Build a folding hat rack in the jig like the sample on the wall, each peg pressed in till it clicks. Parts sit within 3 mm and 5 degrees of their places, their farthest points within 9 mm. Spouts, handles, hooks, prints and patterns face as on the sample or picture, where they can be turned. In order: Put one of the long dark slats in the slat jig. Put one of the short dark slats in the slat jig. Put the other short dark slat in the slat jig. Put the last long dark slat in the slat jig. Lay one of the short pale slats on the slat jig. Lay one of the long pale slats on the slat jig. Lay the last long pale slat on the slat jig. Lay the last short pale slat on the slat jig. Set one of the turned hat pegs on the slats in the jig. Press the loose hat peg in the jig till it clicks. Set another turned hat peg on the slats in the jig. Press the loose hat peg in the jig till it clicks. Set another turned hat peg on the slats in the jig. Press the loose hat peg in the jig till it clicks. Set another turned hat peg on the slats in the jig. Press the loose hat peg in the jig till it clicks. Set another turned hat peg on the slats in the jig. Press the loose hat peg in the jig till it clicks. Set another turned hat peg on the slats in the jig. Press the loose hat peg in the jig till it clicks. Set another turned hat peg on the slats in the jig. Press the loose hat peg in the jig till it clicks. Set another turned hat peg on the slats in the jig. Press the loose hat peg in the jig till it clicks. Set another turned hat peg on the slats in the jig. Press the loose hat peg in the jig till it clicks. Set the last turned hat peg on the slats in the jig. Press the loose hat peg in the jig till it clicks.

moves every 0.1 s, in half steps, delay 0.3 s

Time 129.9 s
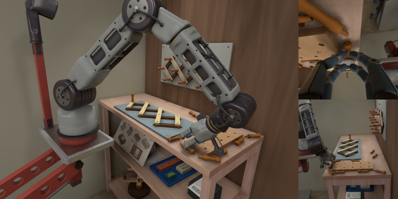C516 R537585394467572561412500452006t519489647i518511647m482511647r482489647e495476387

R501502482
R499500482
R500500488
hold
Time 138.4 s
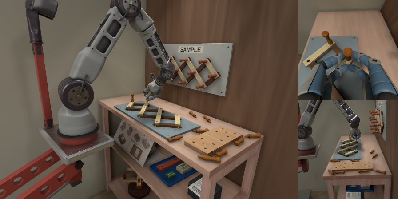C516 R500576518460574554581500559008t518488646i518512647m482507644r482494644e472457453

R500510500
R500506500
Ri499490496m500496498r500504498
R500504500t500508497i499488495m500494497r500506497
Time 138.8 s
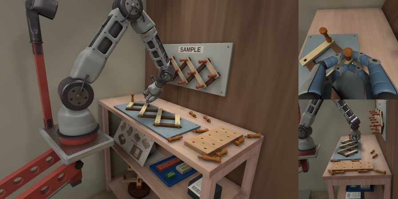C516 R500578518460574554581500559008t518488646i518512647m482507644r482494644e474459454

Rt500509496i499486494m500492496r500508496
Rt500511495i499484493m500490495r500510495
R500502500t500509497i499487495m500492497r500508497
Rt500503499i500496498m500497499r500503499
Rt500499500i500501500m500501500r500499500
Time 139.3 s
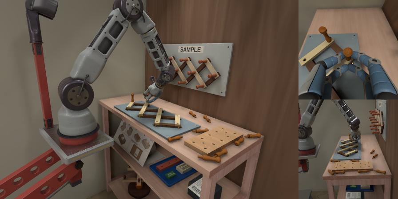C516 R500579518460574554581500559008t519488646i518513646m482506644r482494644e474459454

Rt500499500r500499500
Rt500499500i500501500m500501500r500499500
Rt500499500m500501500r500499500
Rt500497500i500503500m500503500r500497500
Rt500495500i500505500m500507501r500493501
Ri500504500m500508502r500492502
Rm500507502r500493502
Rm500505501r500495501
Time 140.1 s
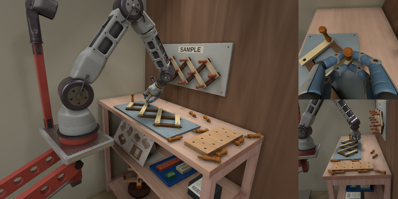C516 R500579518460574554581500559014t519485647i518515646m482509644r482491644e474459454

hold
hold
hold
R502500498498500500500
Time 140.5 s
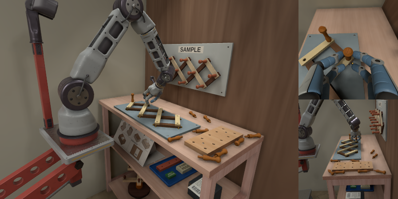C516 R500579518461575554581500559021t519482647i518518646m482517646r482483646e474459454

R507496491493500495500
R513490482488500490500
R517488477486500488500
R517490479486500488500
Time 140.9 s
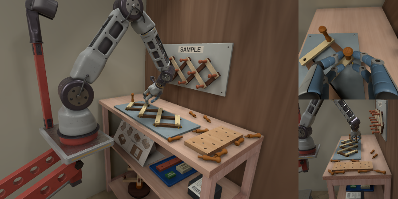C516 R501579517461576552581501559021t519482647i518518646m482518646r482482646e473458453

R510494488
R503498495
hold
hold
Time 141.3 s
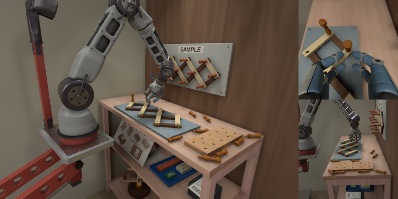C516 R504577513467583545581500559021t519482647i518518646m482518646r482482646e470456451

R498488500489500492500t500502500i500499500m500499500r500501500
R498474500477500483500t500505500i500495500m500496500r500504500
R495458505466500475500t500505500
R493452509456500468500t500505500i500495500m500496500r500504500
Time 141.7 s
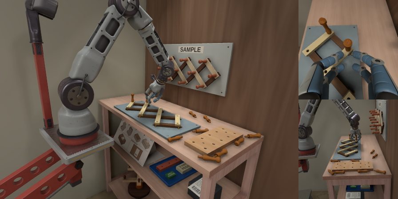C516 R504577513468584544581500559021t519482647i518518646m482518646r482482646e470456451

R483454523454500465500t500505500i500495500m500496500r500504500
R477470532456500466500t500505500i500495500m500496500r500504500
R482490527470500476500t500505500i500495500m500496500r500504500
R492506513486500488500t500505500i500495500m500496500r500504500
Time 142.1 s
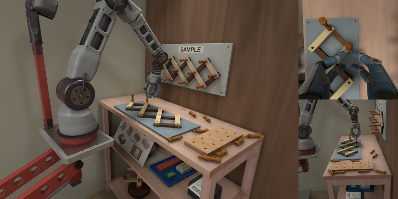C516 R502567514489598515581500559008t519489647i518513647m482513646r482487646e455450453

R497514505495500495500t500504500i500495500m500496500r500504500
R496518501i500496500m500496500r500504500
R498524498t500500499i500499499m500495500r500504500
R500530498t500507497i500490496m500492497r500507497
